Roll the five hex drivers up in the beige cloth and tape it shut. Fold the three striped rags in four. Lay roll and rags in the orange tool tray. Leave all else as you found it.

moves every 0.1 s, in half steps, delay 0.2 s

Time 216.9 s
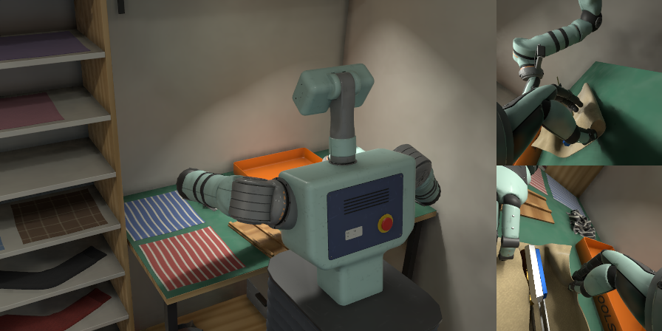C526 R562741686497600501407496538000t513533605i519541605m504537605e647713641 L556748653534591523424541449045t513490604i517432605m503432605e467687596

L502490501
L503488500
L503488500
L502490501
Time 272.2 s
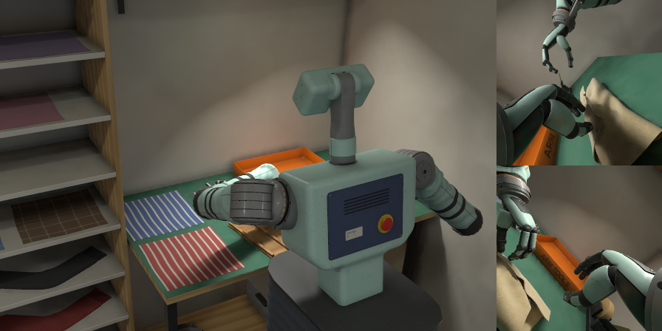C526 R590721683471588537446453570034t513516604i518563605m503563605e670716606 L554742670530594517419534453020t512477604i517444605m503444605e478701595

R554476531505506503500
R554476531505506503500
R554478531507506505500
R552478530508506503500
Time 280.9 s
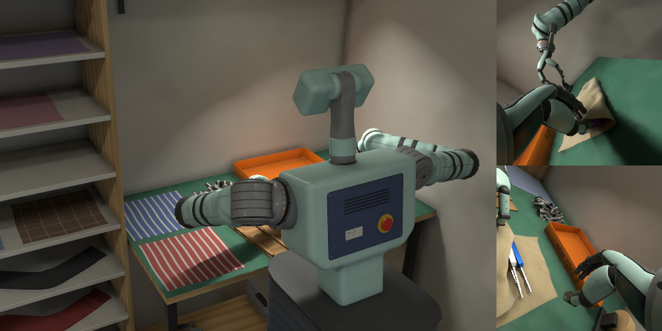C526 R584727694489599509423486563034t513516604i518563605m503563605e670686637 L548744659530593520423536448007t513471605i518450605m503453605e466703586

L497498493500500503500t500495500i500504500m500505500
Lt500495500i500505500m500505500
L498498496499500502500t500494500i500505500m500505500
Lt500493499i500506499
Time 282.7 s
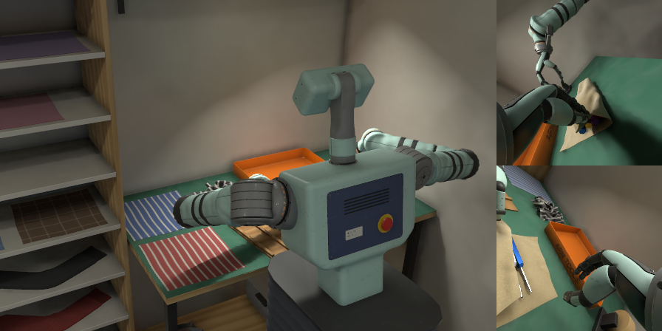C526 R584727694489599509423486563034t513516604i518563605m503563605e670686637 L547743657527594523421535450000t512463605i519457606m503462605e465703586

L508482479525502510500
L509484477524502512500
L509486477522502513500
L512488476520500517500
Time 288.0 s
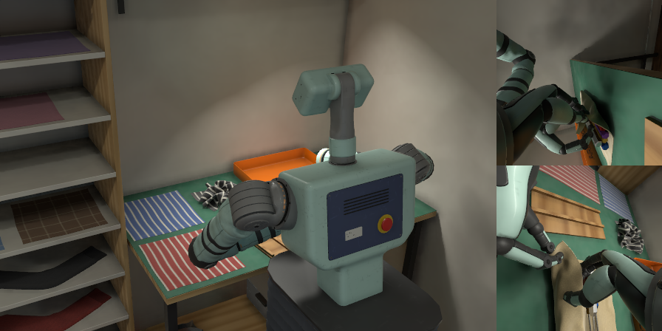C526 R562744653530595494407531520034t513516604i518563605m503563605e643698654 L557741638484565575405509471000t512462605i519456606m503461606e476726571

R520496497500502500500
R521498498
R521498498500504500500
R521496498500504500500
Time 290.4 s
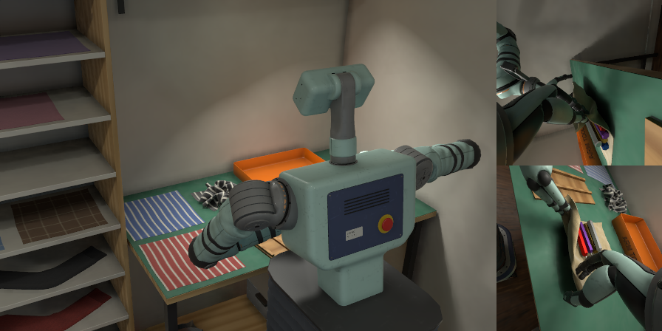C526 R591743653526595485418530548034t513516604i518563605m503563605e670679639 L557741638484565575405509471000t512462605i519456606m503461606e476726571

R493466507504510505500
R492468504502508504500
R493474503502506504500
R496482502
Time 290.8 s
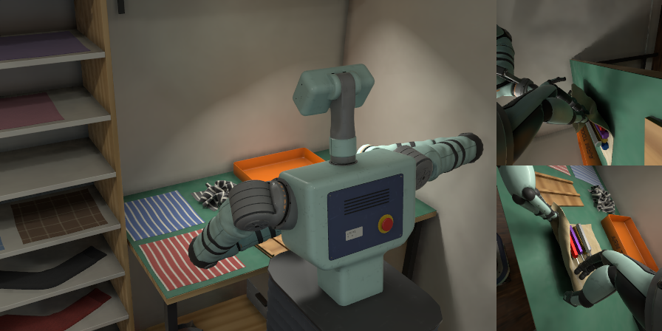C526 R590737655522596485421526555034t513516604i518563605m503563605e671674639 L557741638484565575405509471000t512462605i519456606m503461606e476726571

R498490499502502501500
hold
hold
hold
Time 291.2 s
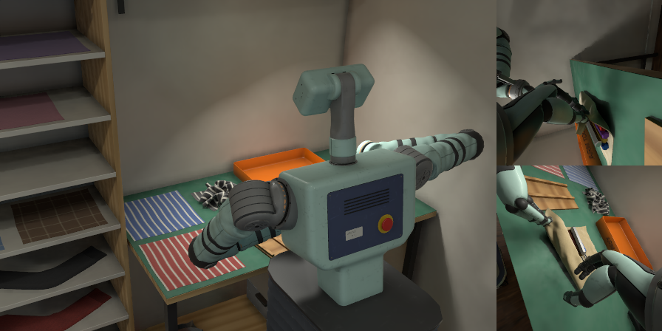C526 R589734655520597486422524557034t513516604i518563605m503563605e671671639 L557741638484565574405509471000t512462605i519456606m503461606e476726571

hold
hold
hold
hold
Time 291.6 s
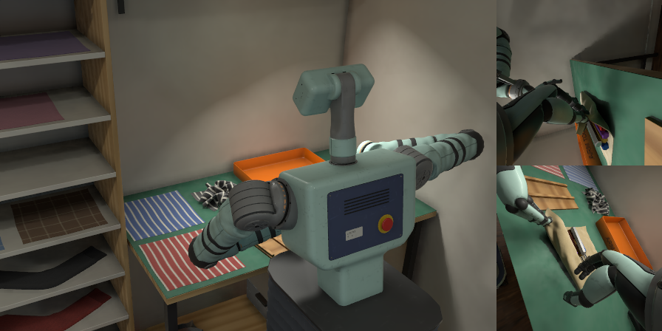C526 R589734655520597486422524557034t513516604i518563605m503563605e671671639 L557741638484565574405509471000t512462605i519456606m503461606e476726571

hold
Rt500501500
Rt500502500 L500498497t503476489i497517492m501506496
Rt501509499i500496500m500498500 L502500497t501495497i498503498m500494499
Rt500501500i500500501m500500501 L503502495t501512500i499488500m500483500
Rt500507499i500495500m500497500 L502504494t501518500i499485499m500483500
Rt499497500i500499500m500499500 L502506494t500522500i499485498m501485500
R498496499 L502506494i500491499m501490500
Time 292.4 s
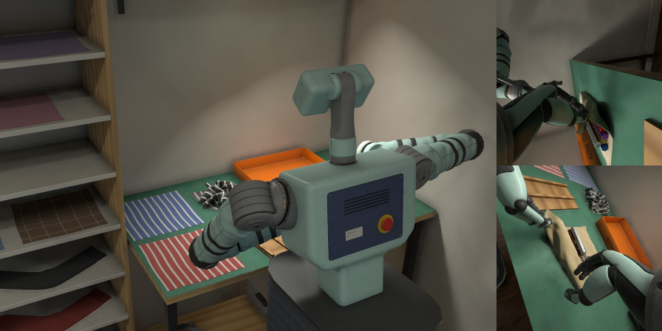C526 R589734655520597486422524557028t513521604i518561605m503562605e671671639 L558742638484565575405509471000t513461604i518452606m502456605e477726570

Rt500496501 L502502494t500507500i500497500m501495500
R497496500i500501500 L499498494t500502500
R496496499502502501500 Li500501500
R496496499 L498498496i500501500
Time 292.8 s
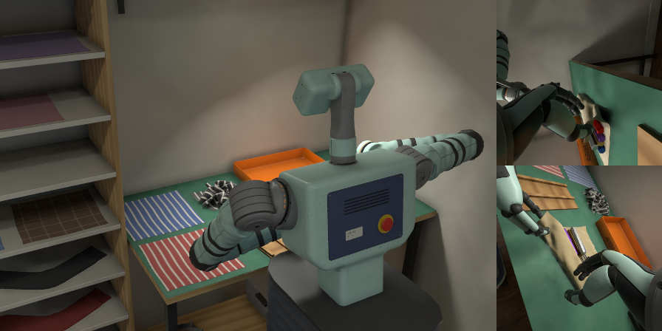C526 R589734655520597486422524557029t512519604i518560605m503561605e671671639 L558743637484565575405509471031t513482604i518438605m503439605e477727569

R494496501502502501500 L499498494
R494496501
R496496499500502500500 L498498496
R496496499 L496498495
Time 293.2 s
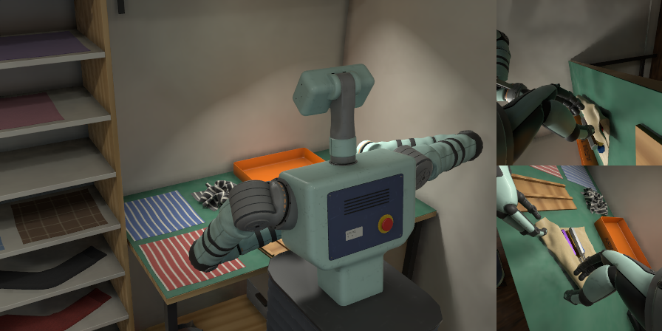C526 R588734656519597486422523558030t513518605i518561605m503561605e671672640 L558743636484565575405509471031t513482604i518439605m504439605e477727569

R494496501502502501500
R494496501 L498496496
R496494499500502503500
R496494499 L499498494
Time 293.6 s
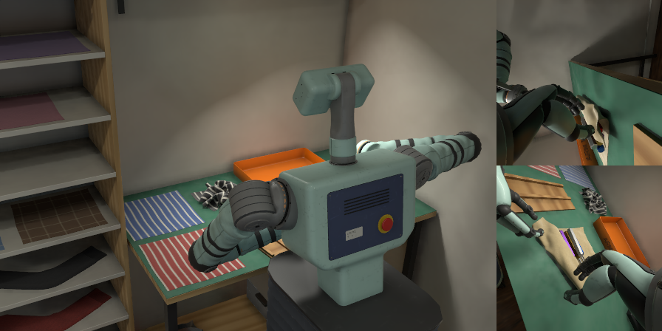C526 R587734657518597486423523560030t513518605i518561605m503561605e670674640 L558744636484565575405509471030t513482604i518439605m504439605e476727568

R496496499502502501500 L499498494
R494496501 L496496495
R492496501502502501500 L496496495500500497500
R489496502502504501500 L496494492498498496500
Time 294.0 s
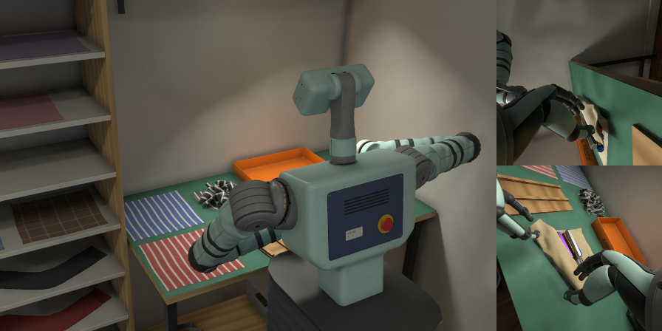C526 R586734657517598487423522561030t513518605i518561605m503561605e670674640 L558744636484565575405509471030t513482604i518439605m504439605e476727568

R485494504503506502500 L491488489493498495500
R478494507504508505500 L489482485489498492500e482490502
R475494507504508505500 L486480482486498488500
R474494509505508503500 L484480481485498487500
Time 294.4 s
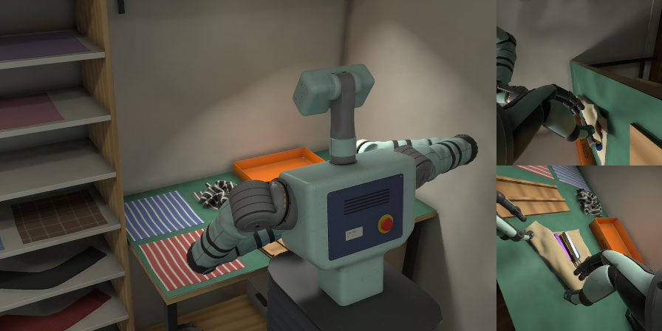C526 R583733659515598488425519564030t513518605i518561605m503561605e667678642 L556742634485568572405511470030t513482604i518439605m504439605e474726567

R473494510505508503500 L484480481486498488500
R474494509505508506500 L484480484485496487500
R475494507505508506500 L483480490483494486500
R477494505505508503500 L483482496482494487500
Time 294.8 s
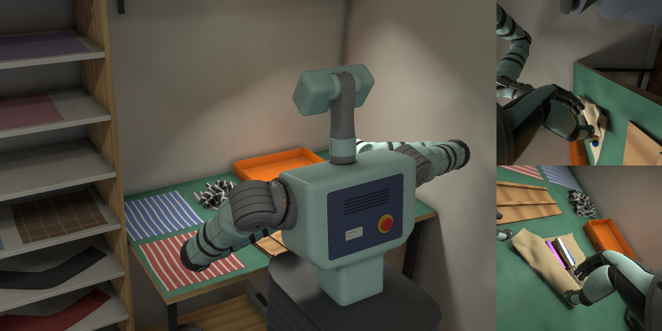C526 R577733661511599490429515569030t513518605i518561605m503561605e663683645 L553739630491577564407517467030t513482604i518439605m504439605e470725566

R477494505503508502500 L482482502478492489500
R479496505503508502500 L481482506476490488500
R479496505503506502500 L481484509476490488500
R479496502503506502500 L481484509478490487500
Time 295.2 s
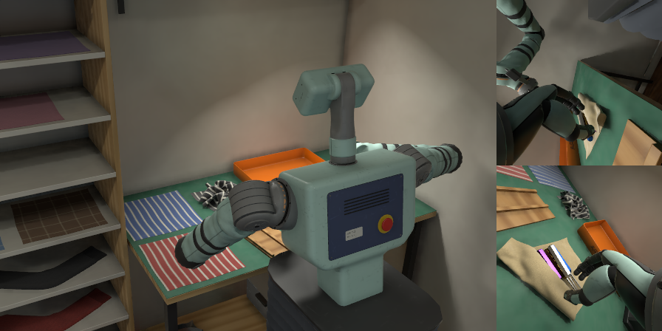C526 R572732663507599492433511573030t513518605i518561605m503561605e659688648 L549735629496586550411520458030t513482604i518439605m504439605e467721568

R480496503505506503500 L481486509478490487500
R480496503505506503500 L481486509478490487500
R479496502503506502500 L480484508479490485500
R480496503503506502500 L479484509479490485500
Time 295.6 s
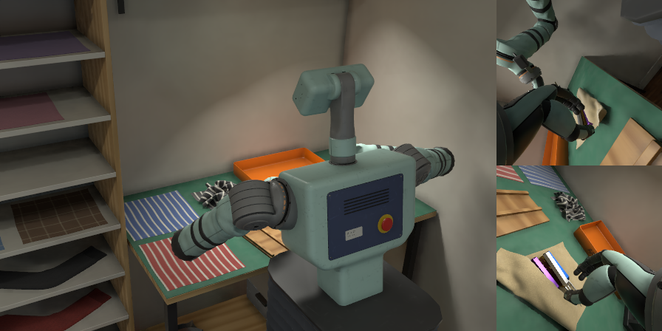C526 R568732665505600494436508577030t513518605i518561605m503561605e655691650 L545733631502594534417520448030t513482604i518439605m504439605e464717571

R480494503503506502500 L481486509480490483500
R482496502503506502500 L483488507482492484500
R487496501 L485490504488494489500
R492496501502502501500 L490490503493496493500
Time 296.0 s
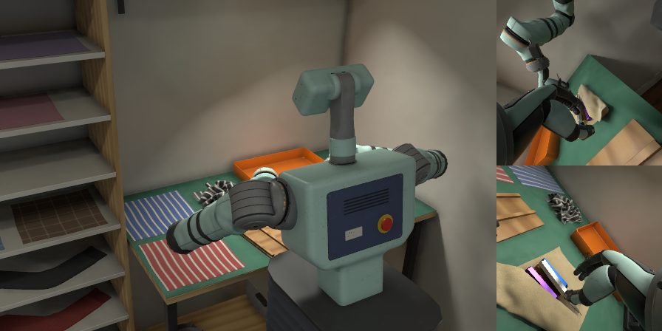C526 R563732666503600496440505580030t513518605i518561605m503561605e650694652 L542730633511598519424521439030t513482604i518439605m504439605e461714571

R496496499 L497494500495498497500
hold
L500498497
hold
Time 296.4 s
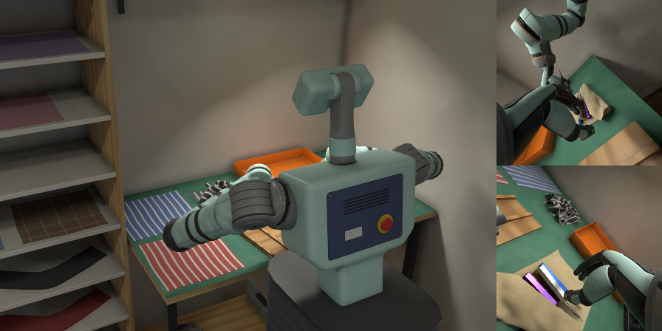C526 R562732667502600497441504581030t513518605i518561605m503561605e649695652 L540729634516598514426521436030t513482604i518439605m504439605e460713571

R500498497t500503500i500498500m500498500 L497496498t500498500i500502500m500502500
R498500496t500506499 L490496500501500498500t500496500i500505500m500505500
R497502498500502500500t500502500m500498500 L478496504501502498500t500496500
R495504497500506500500i500499500 L461496507502504497500t500500501i500501500m500499500
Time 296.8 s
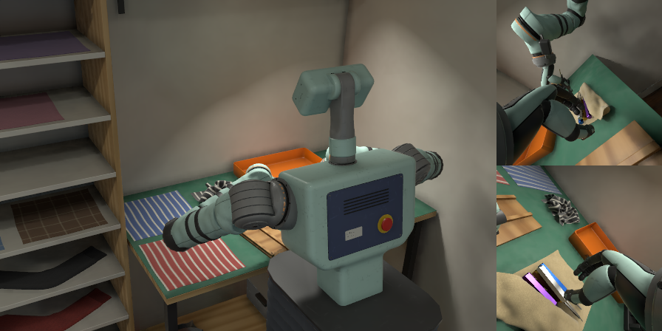C526 R562732667502600497441504581026t513520605i518559605m503559605e649695652 L539729634516598514426521436027t513481604i518441605m504441605e459712571

R493506495500506500500 L446494511505506496500t500493499i500504499m500502500
R493510495498506499500 L438494512506506495500t500499500i500501500m500501500
R492510494498506499500 L439496513505506493500t500495499i500503500
R487512494498508499500 L443496518503506495500t501489497i500507498m500504499
